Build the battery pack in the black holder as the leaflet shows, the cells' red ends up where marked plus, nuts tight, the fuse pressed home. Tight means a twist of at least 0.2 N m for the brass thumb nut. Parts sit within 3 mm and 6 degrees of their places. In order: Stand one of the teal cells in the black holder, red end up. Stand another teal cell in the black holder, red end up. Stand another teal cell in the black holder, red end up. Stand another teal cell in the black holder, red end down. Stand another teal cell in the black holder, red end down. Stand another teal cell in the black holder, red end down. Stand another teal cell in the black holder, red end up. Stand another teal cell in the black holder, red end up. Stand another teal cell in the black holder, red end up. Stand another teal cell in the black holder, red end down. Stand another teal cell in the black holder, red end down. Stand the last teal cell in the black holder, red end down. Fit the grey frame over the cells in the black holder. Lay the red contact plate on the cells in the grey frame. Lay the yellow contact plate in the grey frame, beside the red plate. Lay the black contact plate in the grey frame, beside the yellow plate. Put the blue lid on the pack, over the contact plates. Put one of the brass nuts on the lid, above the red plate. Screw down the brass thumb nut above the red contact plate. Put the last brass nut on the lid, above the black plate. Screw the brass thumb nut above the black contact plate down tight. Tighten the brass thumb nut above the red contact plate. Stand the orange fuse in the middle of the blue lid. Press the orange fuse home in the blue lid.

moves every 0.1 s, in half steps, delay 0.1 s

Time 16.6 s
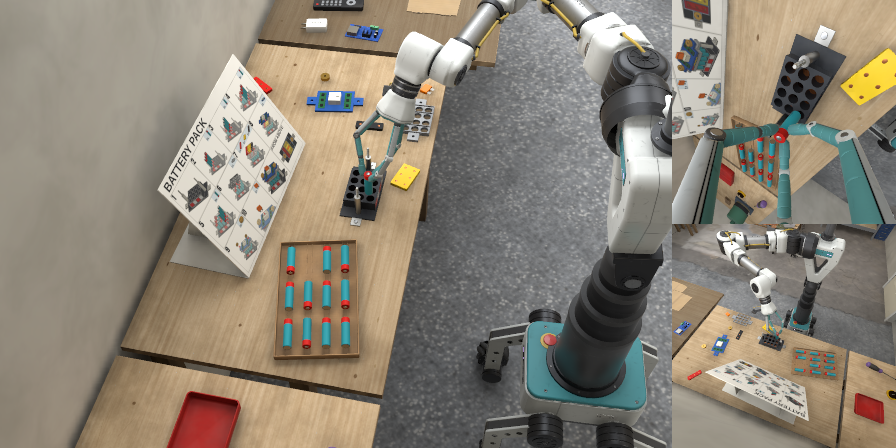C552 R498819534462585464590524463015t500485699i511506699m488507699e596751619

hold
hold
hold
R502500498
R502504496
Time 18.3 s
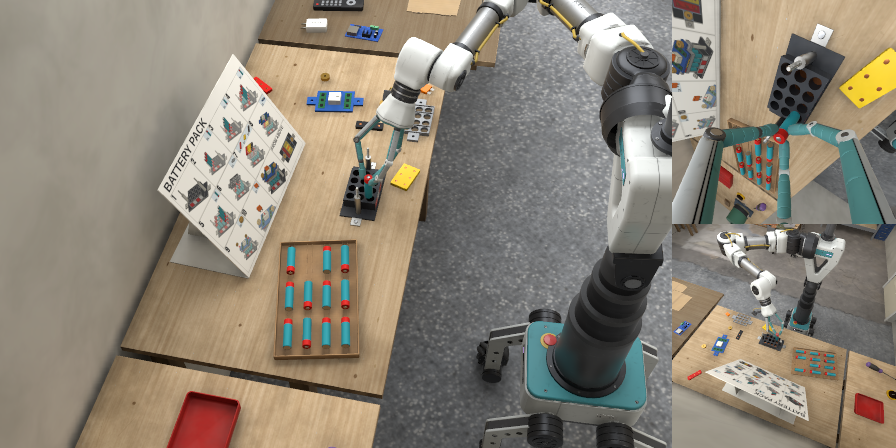C552 R498821533462585464590523462016t500485699i511507699m488507699e595752619

R502468498
R502456498
R502446498
R502442496
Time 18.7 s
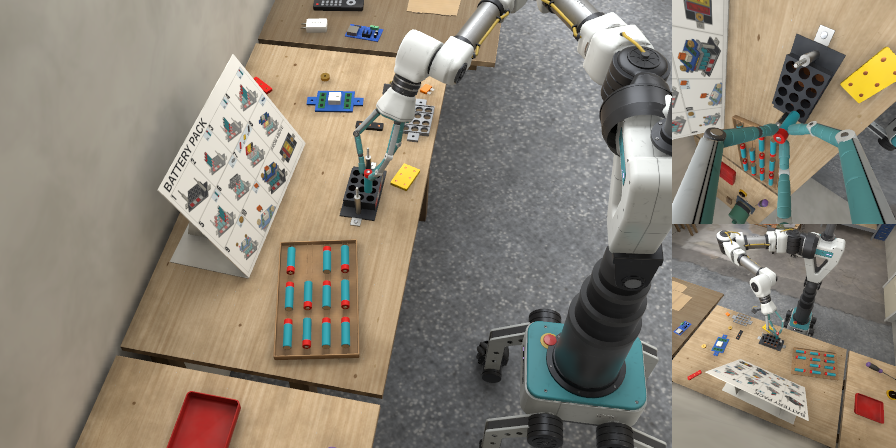C552 R498815534462585464589523462015t500485699i511506699m488507699e596750619

R504450496
R502464496500500498500
hold
hold
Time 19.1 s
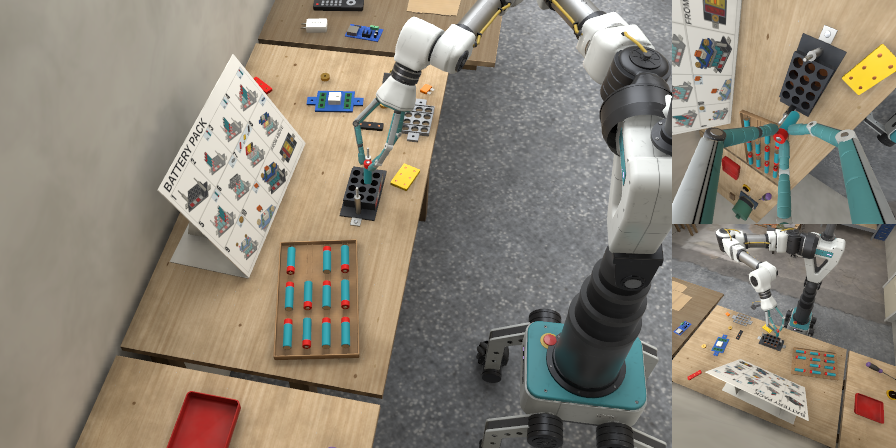C552 R498808533463585464590523462015t500485699i511506699m488507699e596748619

hold
R502496498
hold
R502506498
R500522498502500496500
R500540498502500494500
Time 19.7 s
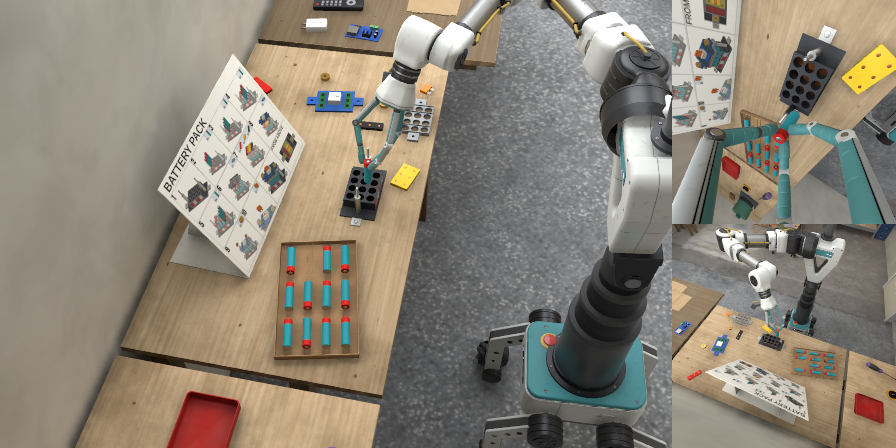C552 R498808533463585464590522462015t500485699i511506699m488507699e595748618

R500554498e494512498
R502558498
R504552498
R504540498
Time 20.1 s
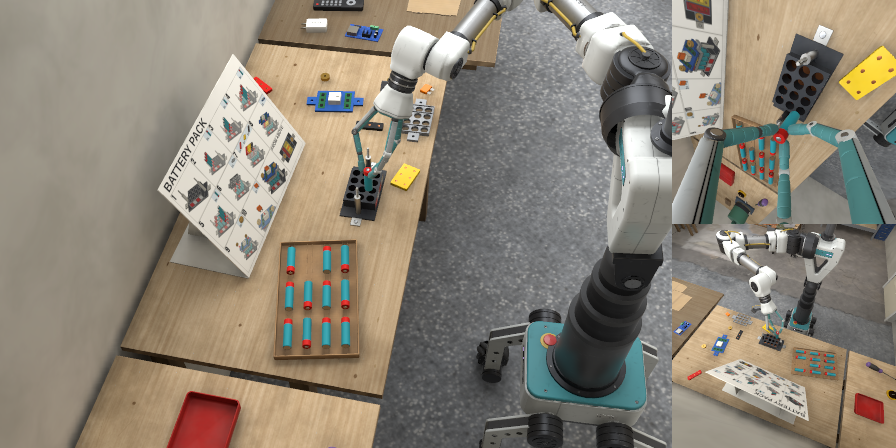C552 R498816533466587464590520462015t500485699i511506699m488507699e594749618

hold
hold
hold
hold
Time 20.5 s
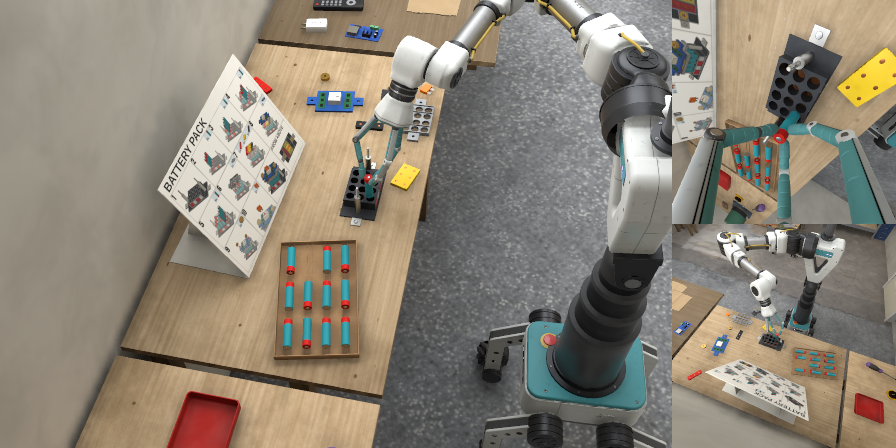C552 R498821534465587464590520462015t500485699i511506699m488507699e594751618

hold
R502502498
R500506498
R500510498
R500512498
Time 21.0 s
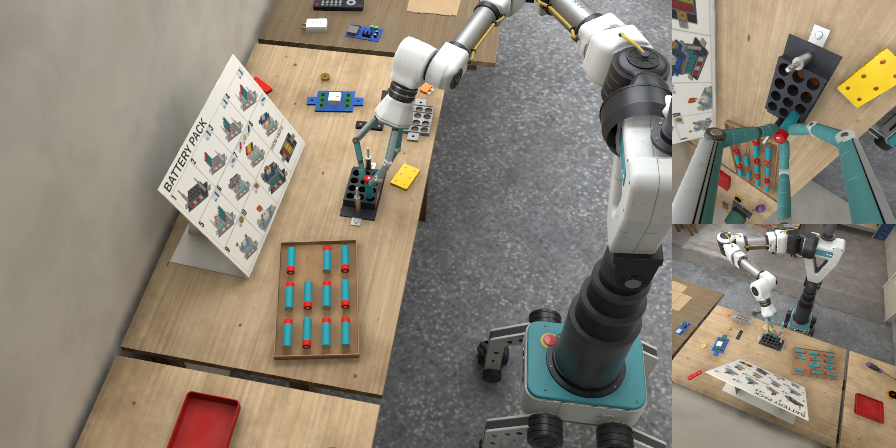C552 R498822533465587464590520462015t500485699i511506699m488507699e594751618

R502498498t499510497i498499499m510489495
R502496498
Rm509489496
Rt499509497
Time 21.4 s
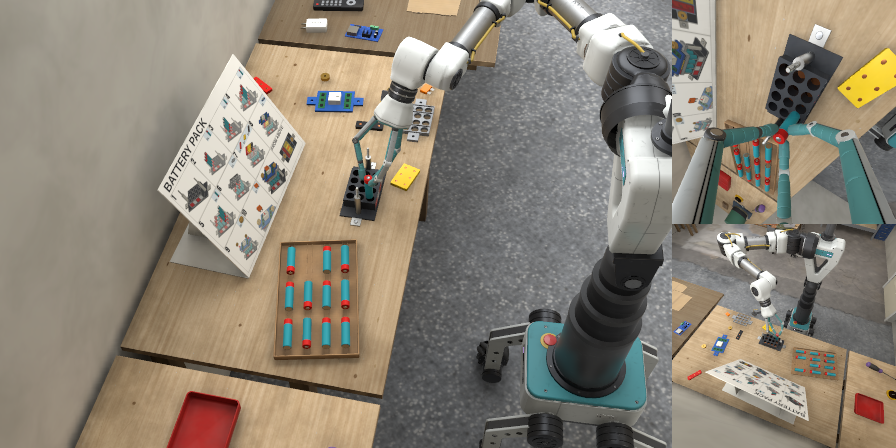C552 R498822533465587464590520462015t500485699i511506699m488507699e594752618

hold
hold
R502488498t499507498i499499500m508491496
R502480498500498500500
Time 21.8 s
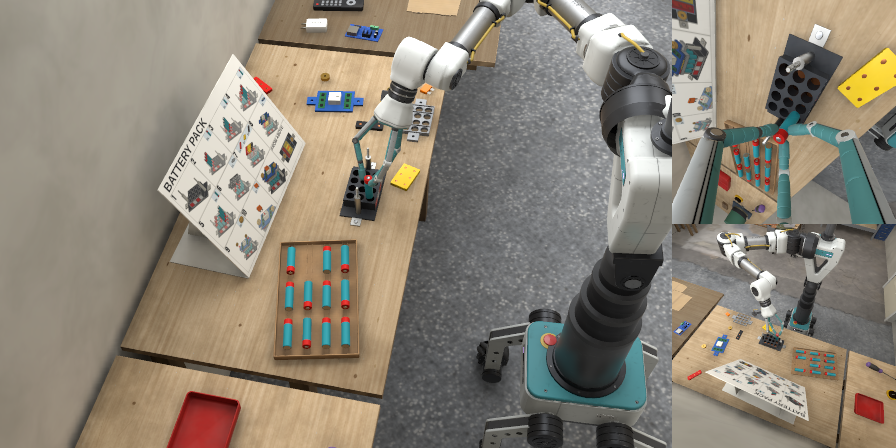C552 R498822533465587464590520462015t500485699i511507699m488507699e594752618

R502472498t499508498m509490496
R502466498
R502454498
R502446496
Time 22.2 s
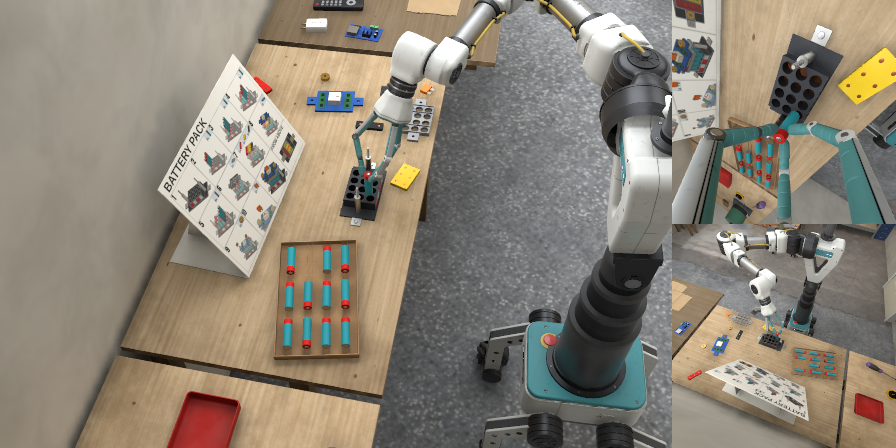C552 R498818534466587464591520463015t500485699i511506699m488507699e594751618

R502444496
R502448496
R502464498
R502480498
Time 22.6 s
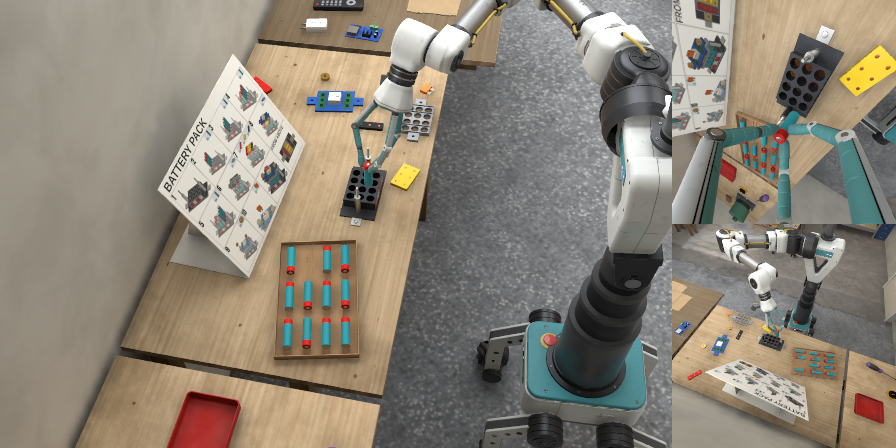C552 R498809533466587464591520463015t500485699i511506699m488507699e594748618

hold
hold
hold
R502514498502500498500
R502530498
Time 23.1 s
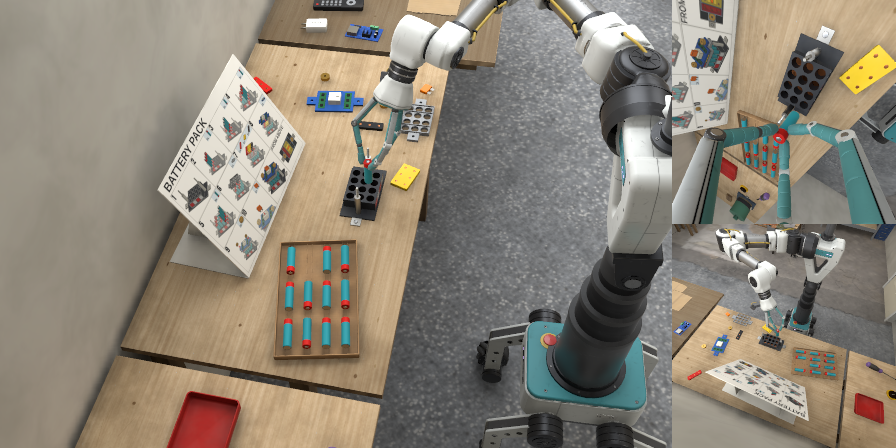C552 R498808533466587464591520463015t500485699i511506699m488507699e594747618

R502550498
R502558498e500516500
R502556498
R502546498
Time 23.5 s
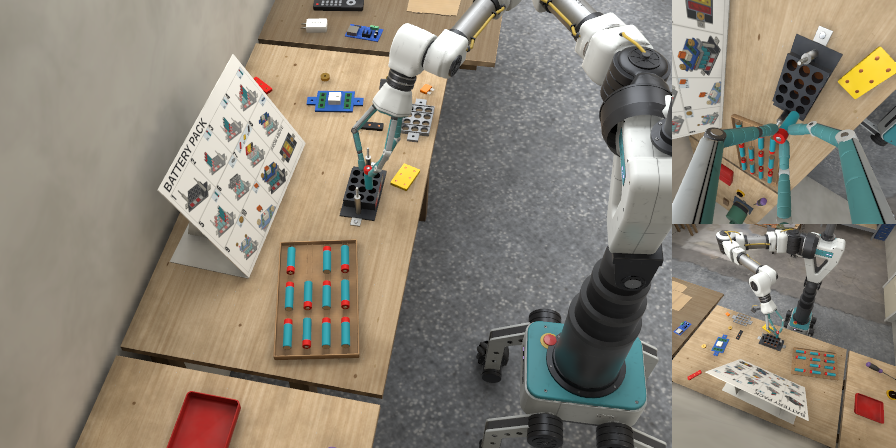C552 R498815533467587464591519463015t500485699i511506699m488507699e593749618

R502530498
hold
hold
hold
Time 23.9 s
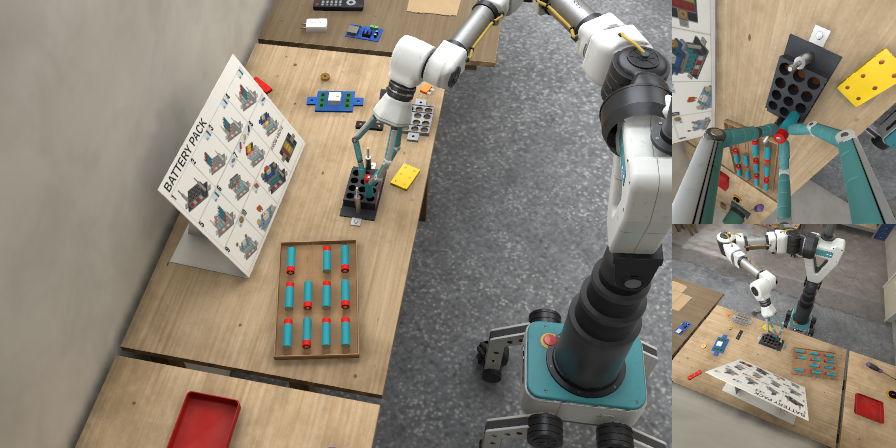C552 R498821533467587464591519463015t500485699i511506699m488507699e593751618

hold
R502500498502502502500
R502506496
R504510496
R504512496
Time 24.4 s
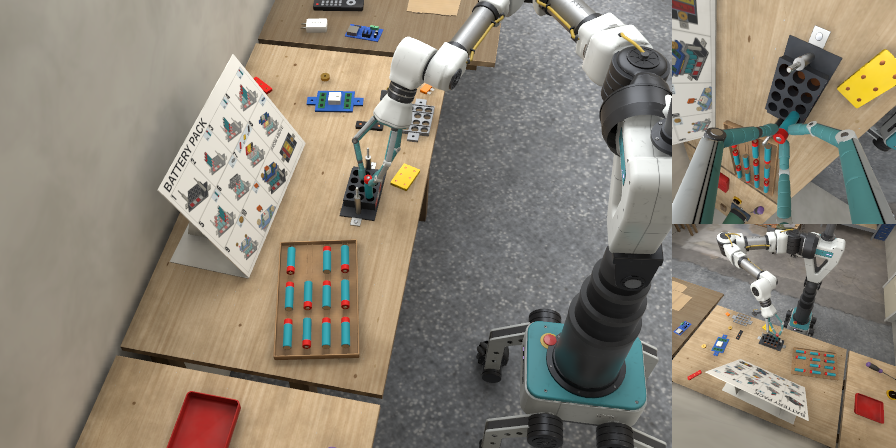C552 R498822534466587465590520462015t500485699i511506699m488507699e593751618

R502498498t499510497i498499499m510489495
hold
hold
Rt499509497m509489496
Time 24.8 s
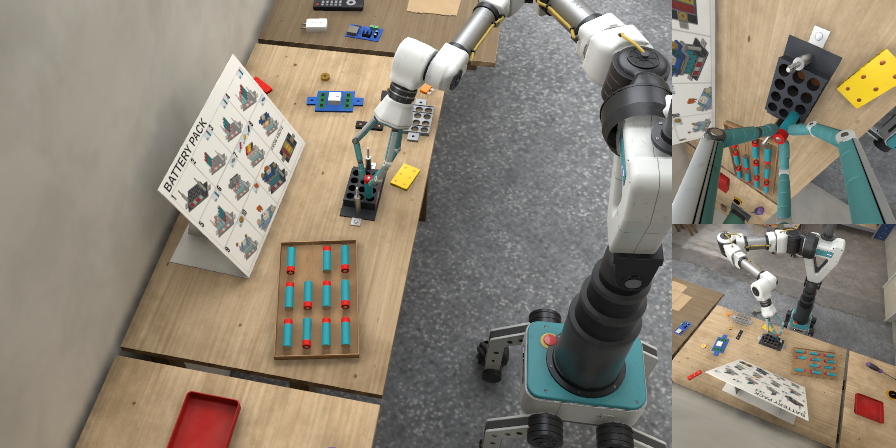C552 R498822534466587465590520462015t500485699i511506699m488507699e593752618

hold
hold
R505492492500502500500t499507498i499499500m507491497
R509486485500504500500m508491496
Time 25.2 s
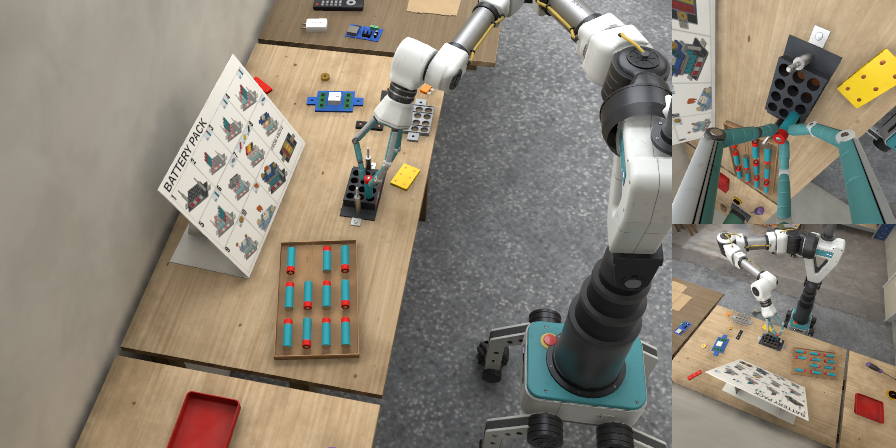C552 R498822533466587465590520462015t500485699i511506699m488507699e593752618

R509486485t499509498m509490496
hold
hold
hold
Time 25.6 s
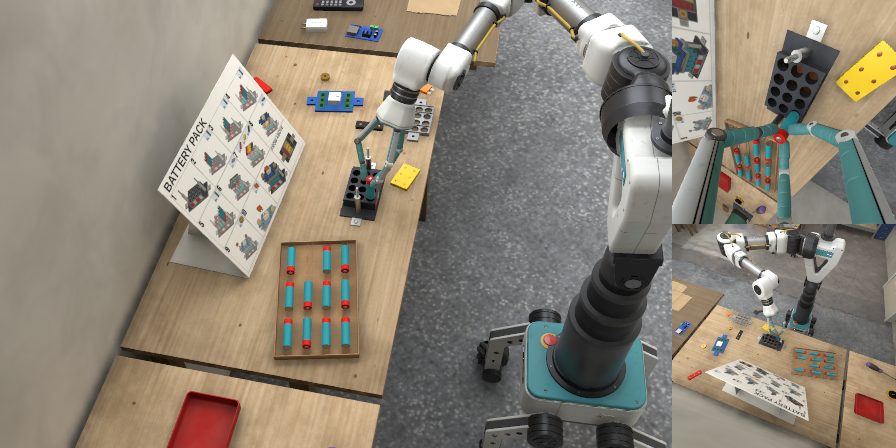C552 R499820532465587466590520461015t500485699i511507699m488507699e593751618

hold
R502498496
R500502496
R500504496
R502506498
R502508498
R502510498
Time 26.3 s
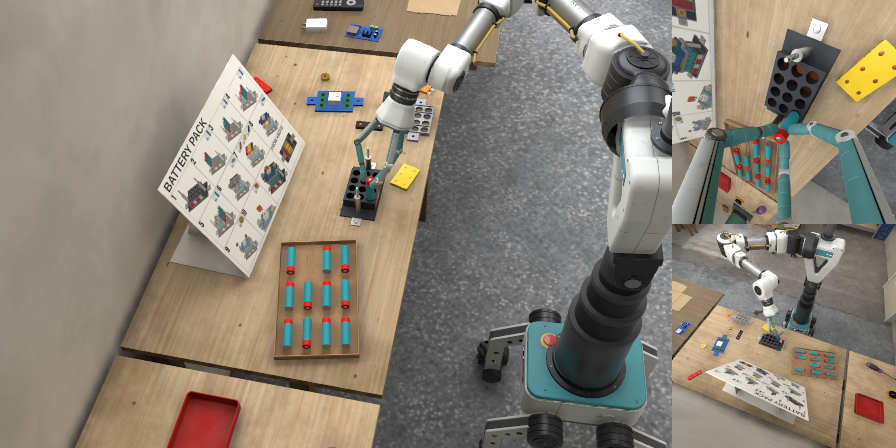C552 R499821532465587466590520461015t500485699i511507699m488507699e592752617

R502512498
R502512498
R502512498
R502512498
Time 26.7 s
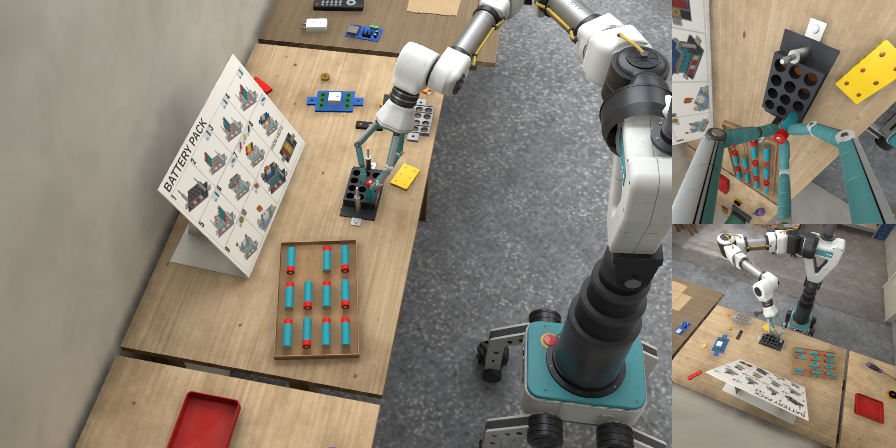C552 R499823532465587466590520461015t500485699i511507699m488508699e592752617

R502512496
R502512496
R502512498
R502510498
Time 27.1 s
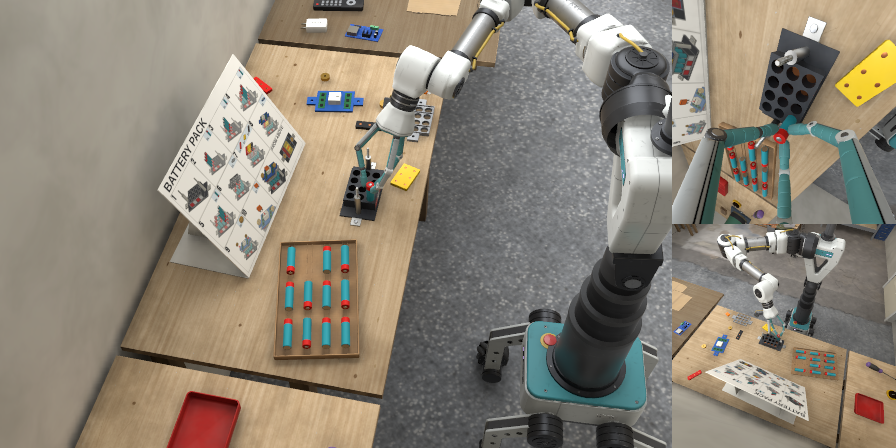C552 R499825532465587466590520461015t500485699i511507699m488508699e592753617

R502506498
hold
hold
hold
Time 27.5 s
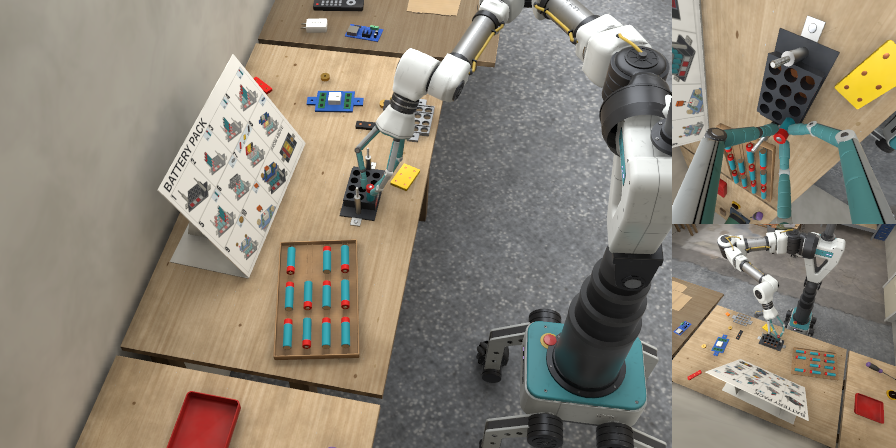C552 R499827532465587466590520461015t500485699i511507699m488508699e592754617

R502498498t500506498m506492497
Rt500502499i499500500m502497499
Rt500499500i501500500m499500500
Rt500499500i501501500m499501500
Rt500498500i502501500m498501500
Rt500498500i503502500m498501500
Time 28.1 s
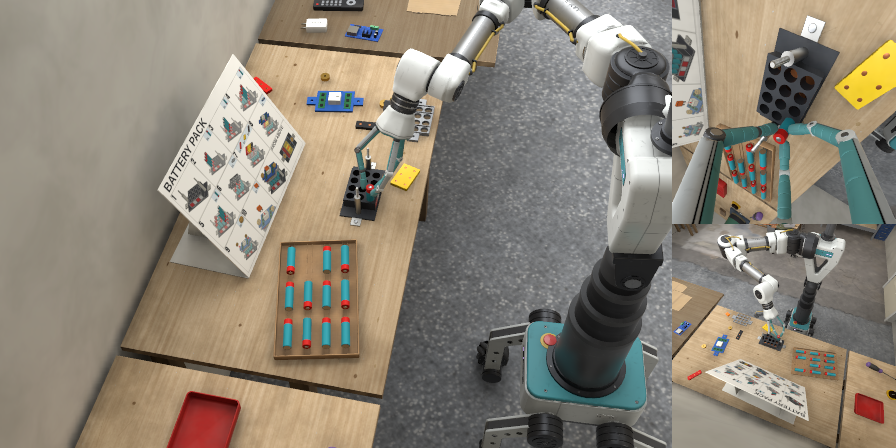C552 R499827532465587466590520461018t500483699i511507699m487508699e592754617

hold
Ri503501500
R502494498i502501500m499500500
R504474500500502500500
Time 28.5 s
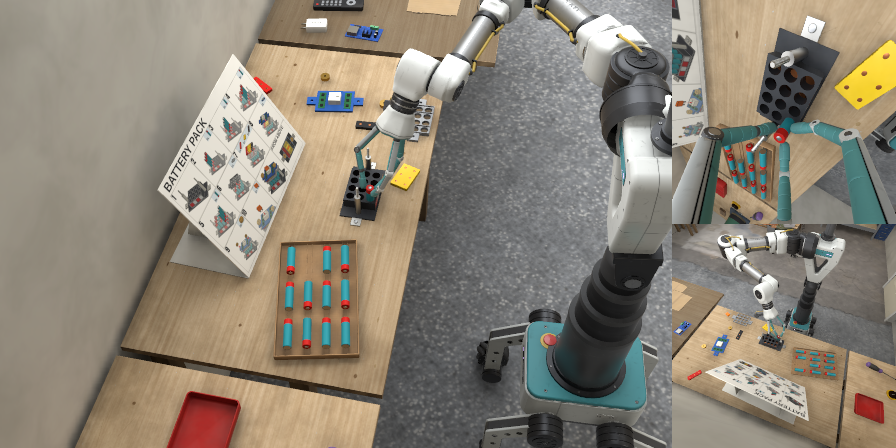C552 R499827532465587466590520461024t500481700i515509699m485510699e592754617

R504448498496506496500t500499500i502501500m498500500
R491426481487524487500
R469418458474544474500t500499500e454464479
R443434430463566459500
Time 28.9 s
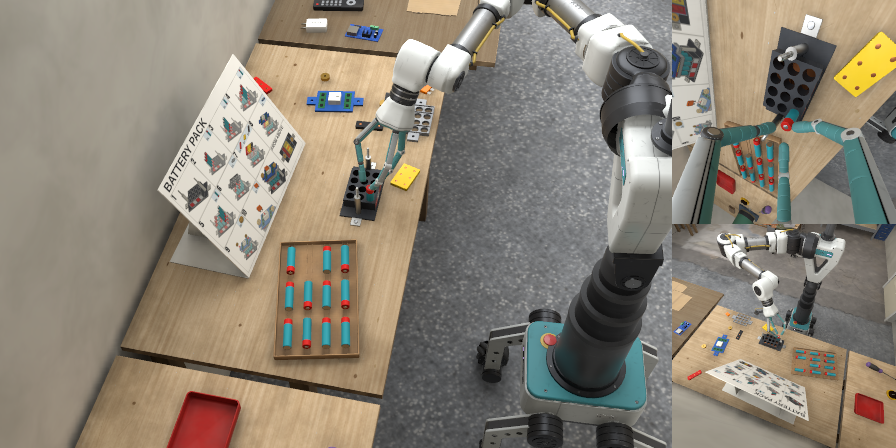C552 R499821531466587465588517456026t500480700i517510699m483510700e592752617

R425458411456580449500
R416480400454588441500
R414490394453592437500
R412496394455594433500e392498418
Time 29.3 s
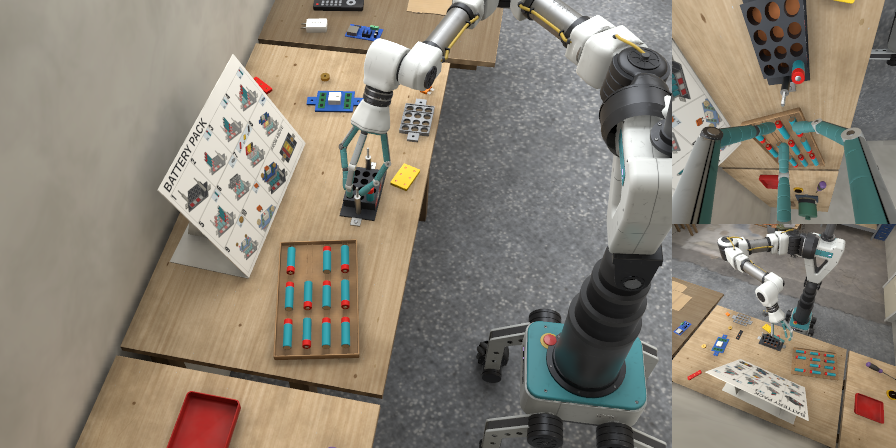C552 R487813517474586457558478421027t500480700i518510699m483510700e577748610

R412498394457594431500
R412506394461594427500
R414516394463592427500
R414530396466588426500
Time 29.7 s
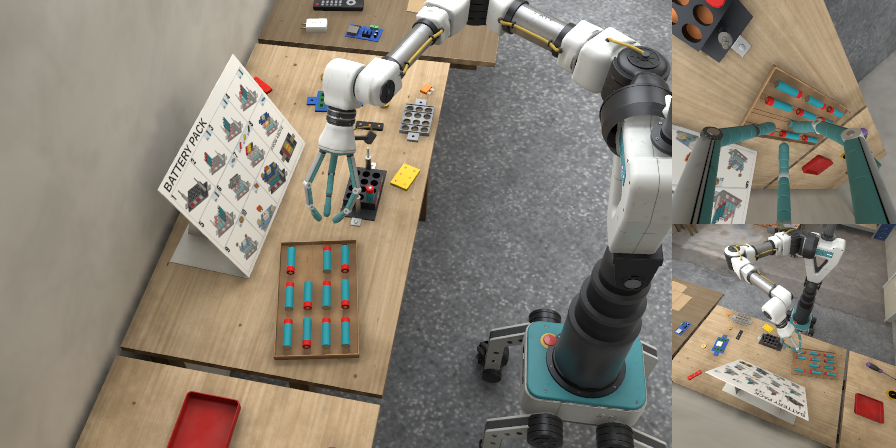C552 R473813499483584448497447415027t500480700i518510699m483510700e560748596

R417542402468584426500e420530390
R423558407473580428500
R430566415477572434500
R443564428482558445500
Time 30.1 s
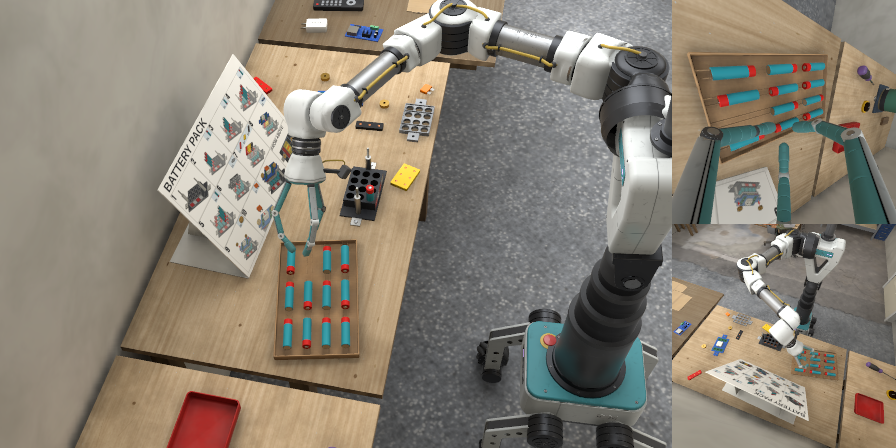C552 R460821483491579440439448440027t500480700i518510699m483510700e545752577

R458550445487544459500
R478532468492528475500
hold
R498504494
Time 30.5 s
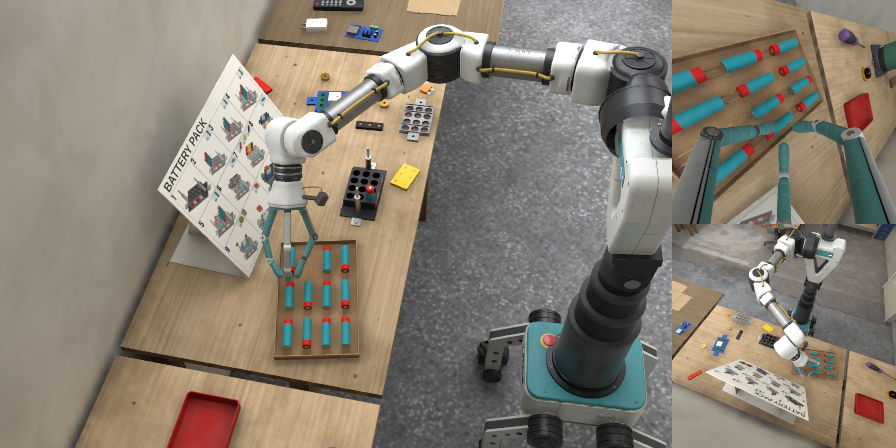C552 R453829474495577436416462461027t500480700i518510699m483510700e539759563

hold
hold
hold
R504514496
R504528494
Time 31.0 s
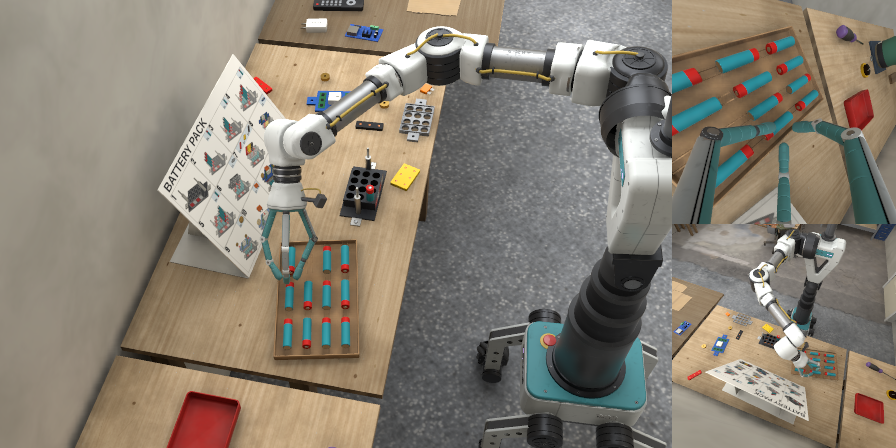C552 R453829474494576436416462462027t500480700i518510699m483510700e538759562

R504540494
R504540496e497520488
R504538498
R502532498t500503500i498499500m503499500
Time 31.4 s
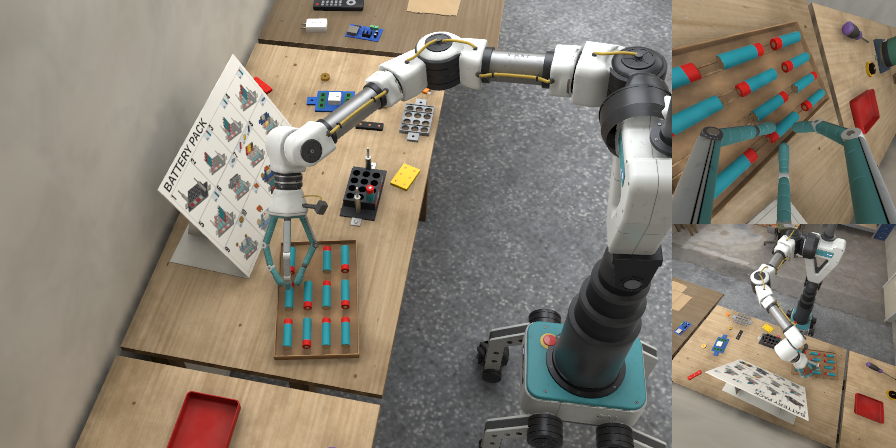C552 R453835473495576436416462462027t500480700i518510699m483510700e538762561

R502522498t500505500i496498500m504498500
R502514498t500505500i496498500m499500501
Rt500501500i496498500
Rt500502499i497498499m500497500
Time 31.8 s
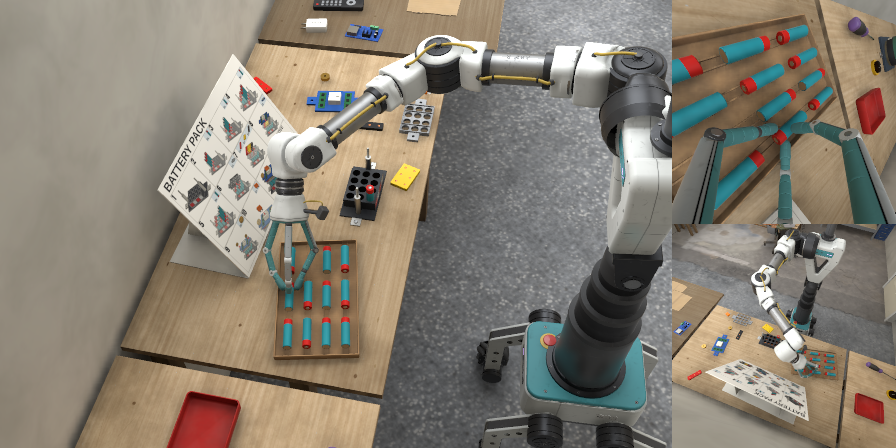C552 R453838473494576436416462462020t500484700i515509700m488509699e538764560

Rt500506498i492495497m506494498
Rt500510497i487492495m511491496
Rt500510497i486492495
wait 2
R504484498t500510497
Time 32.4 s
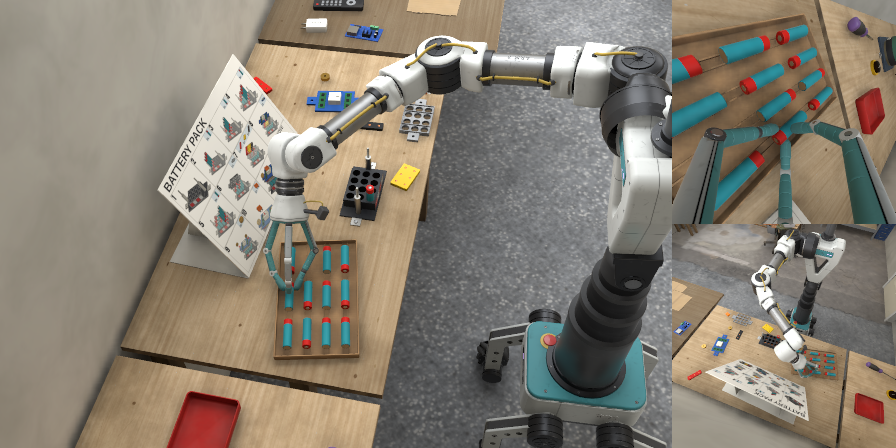C552 R453838473494576435416461463018t500485699i515509699m490509698e538764560

R504460498
R504434500502498502500
R506414504502496504500t500507498i497499500m508493497e503452516
R511394509505492510500i502502501m508491496
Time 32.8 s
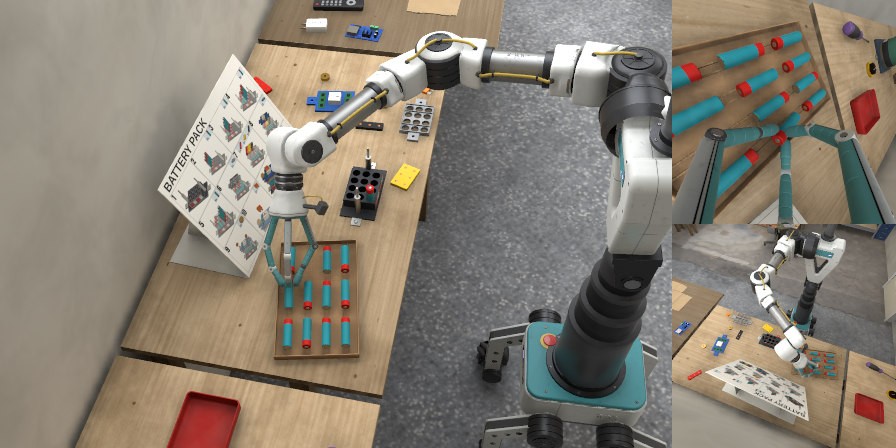C552 R453832473494576436416461462012t500485699i507504697m489509699e538762561

R515380515505488514500m508490496
R522370522508482522500m507490496
R528368530508476527500i496497499m506491497e524434550
R540380547515462541500t500504499i499499500m503493498e537434565
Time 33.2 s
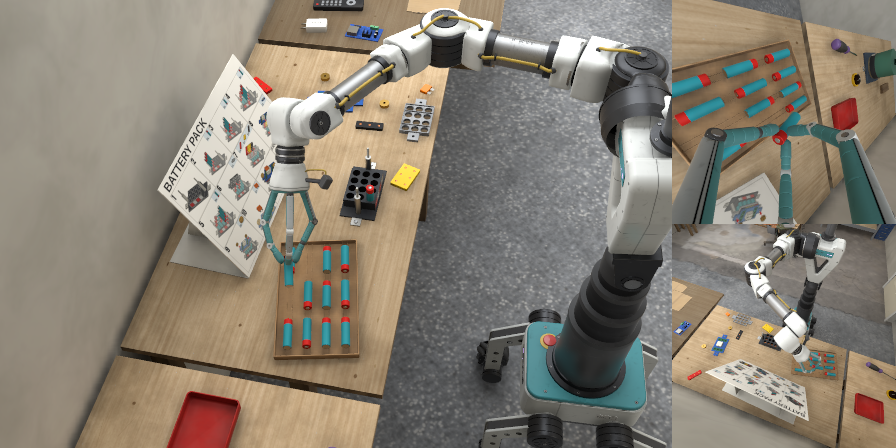C552 R455814476492578438423456455014t500485699i509506698m490509699e540752567

R553396564520448555500m503492498
R566428583527434568500t500506498i499500499m505491497
R575458595534424576500t500507498i497498499m507491497
R580480600540418579500t500505498i501501500m504494498e588492610
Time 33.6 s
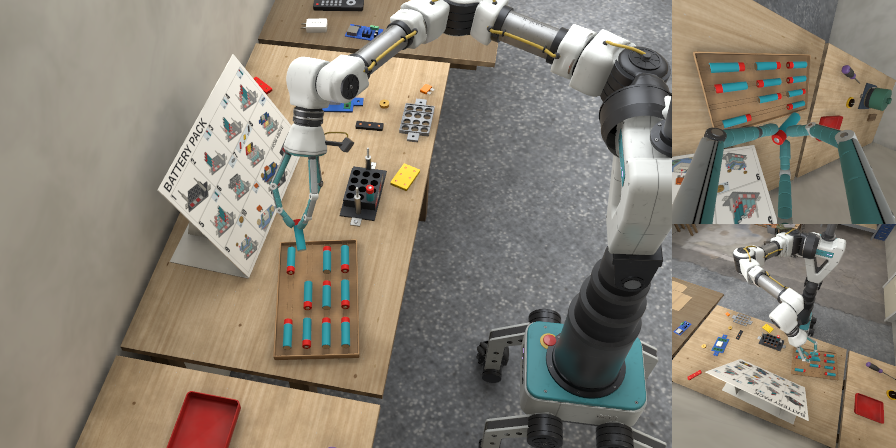C552 R463799488484581444456443431014t500484699i508505697m489508699e548742580

R584492602544416579500i501500500m505493497e596498607
R586498602548414575500t500507498i499499499m506492497e600502599
R584502602551414572500t500506499m505493498e605506593
R582510602555412570500t500505499i500500501m504493498e608508584
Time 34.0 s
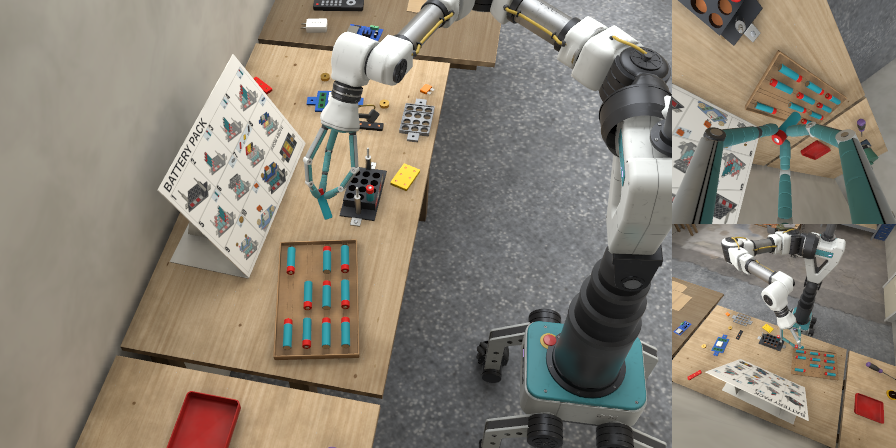C552 R475797506471584454518457411014t500484699i509505697m489508699e563741598

R584518600559412568500t500506498i499500500m505492497
R581526596559416562500t500507497i498499499m507492496
R575532591558422554500t500507498
R559530572549438543500m507492497
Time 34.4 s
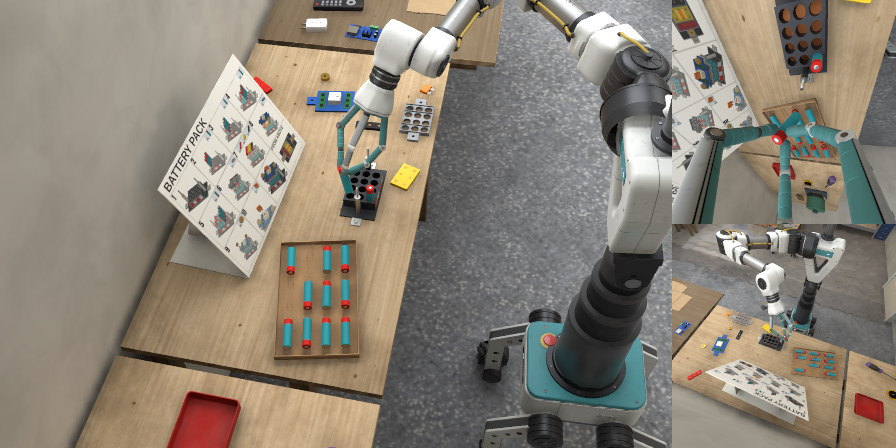C552 R486800522460584463563495422014t500484699i508505697m489508699e581743612

R544524553538454531500
R526514528523472518500
hold
hold
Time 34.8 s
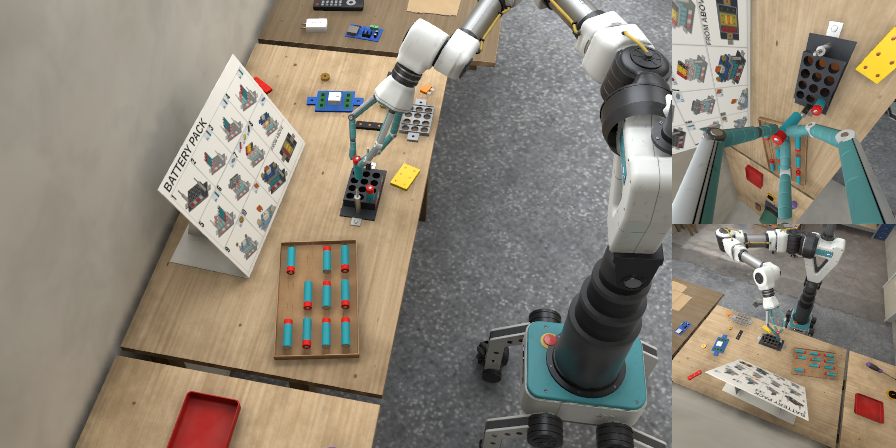C552 R493805533453583470581527448013t500484699i508505697m489508699e594746618

hold
hold
R504518498498500504500
R504540498494500506500
R504562498494500506500
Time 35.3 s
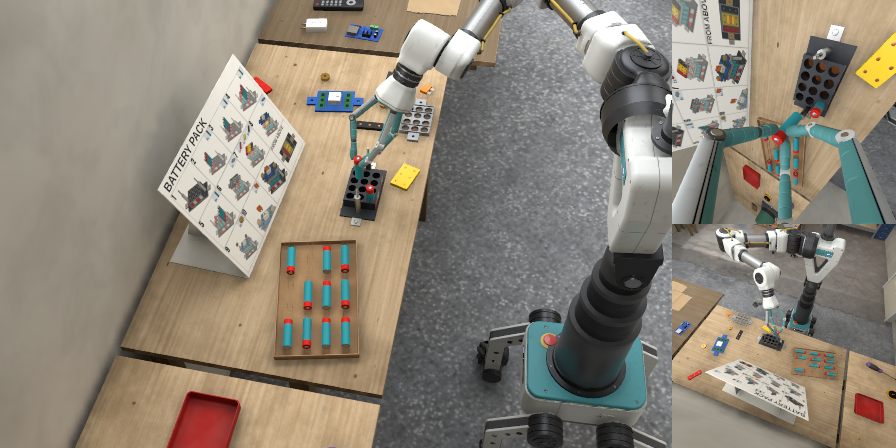C552 R493805533452582470581528449013t500484699i508505697m489508699e594747618

R502570498
R502568498
R502560498
R502538498
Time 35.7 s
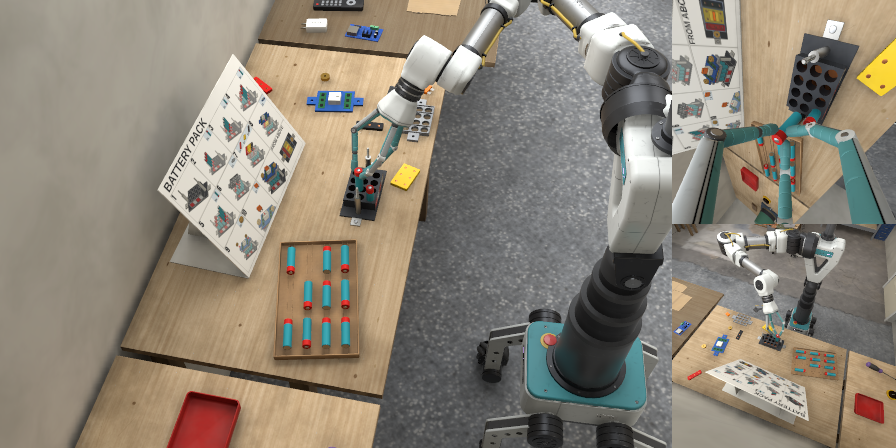C552 R494816533450581468581529448013t500484699i508505697m489508699e596753619

hold
hold
hold
hold
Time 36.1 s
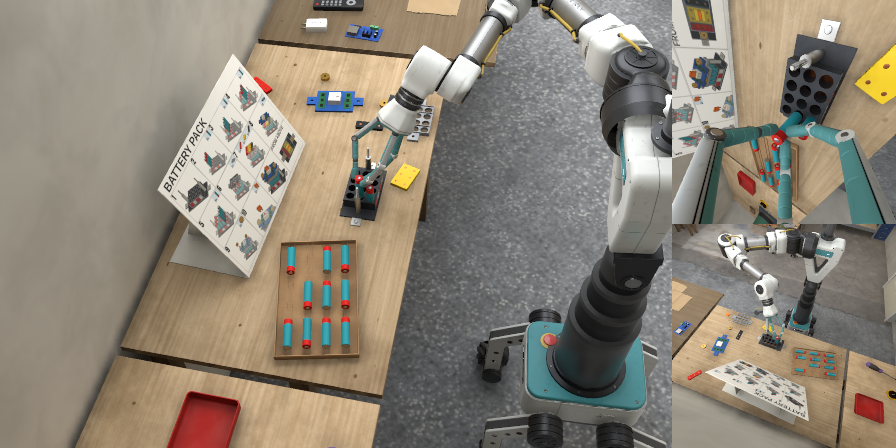C552 R494821533450580468580529448013t500484699i508505697m489508699e596755619

R502498498
R504502498498500502500
R504508498
R504512498498502502500e508500503
R502512498e504500502
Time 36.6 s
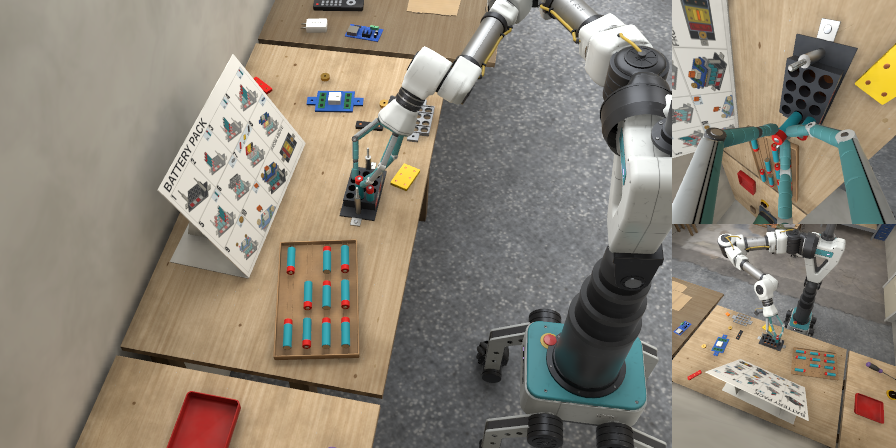C552 R494822533450580467580529448013t500484699i508505697m489508699e597756619

R502512498i499500500m507491496
R502512498
R502512498
R502512498
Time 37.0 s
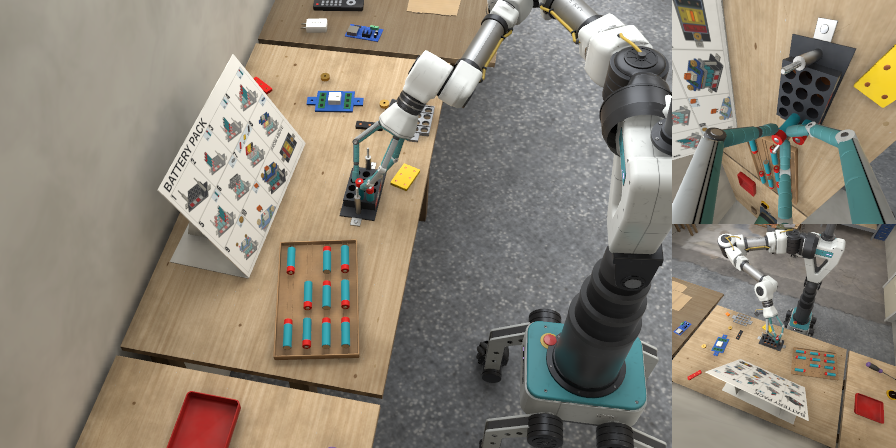C552 R494824533449579467580529447014t500484699i508505697m489508698e597756619

R502510498
R502512498
R502512498
R502512498
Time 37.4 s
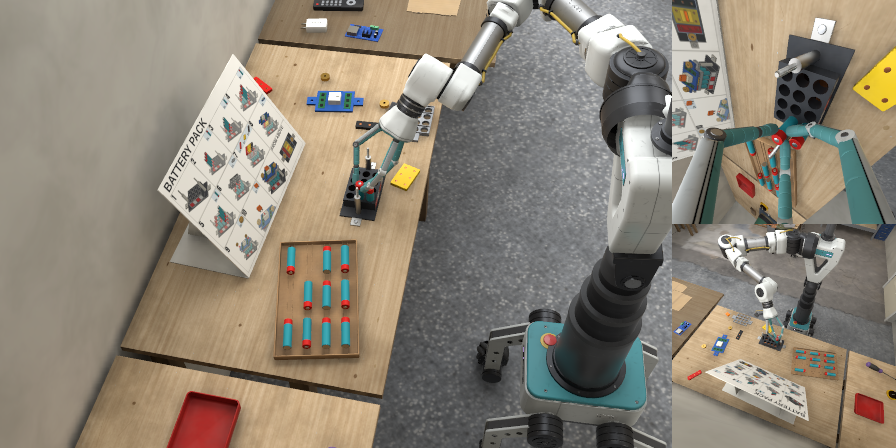C552 R494827533449579467580529447014t500484699i509505697m489508698e597757619

hold
hold
hold
hold
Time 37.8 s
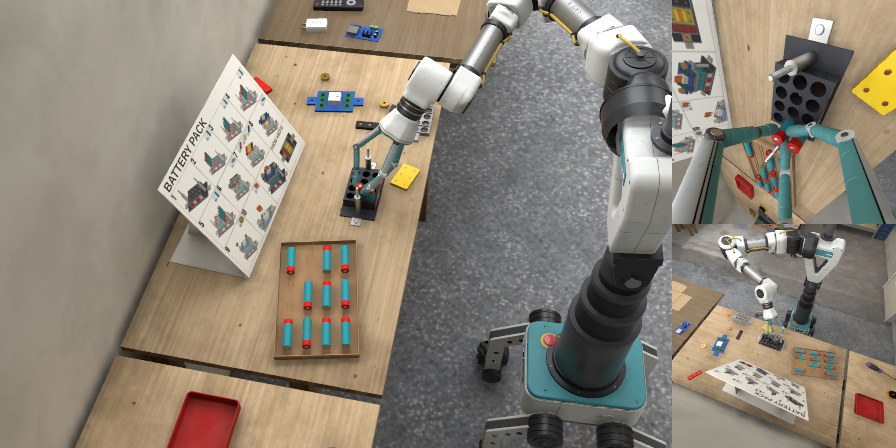C552 R494828533449579467580529447014t500484699i509505697m489508698e597758619

Rt500504499i499500500m504496498
Rt500499500i500500501m500500501
Ri501500500m499500500
Rt500498500i502501500m499500500
Rm499500499
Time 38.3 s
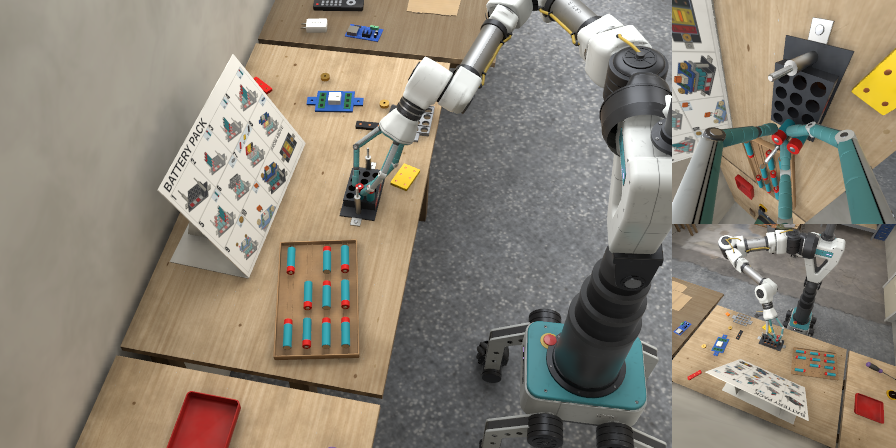C552 R494828533449579467580529447016t500483699i509505698m488510699e597758619

hold
R504486500
R510462503
R510434501496504496500t500499500i501501500m498501500
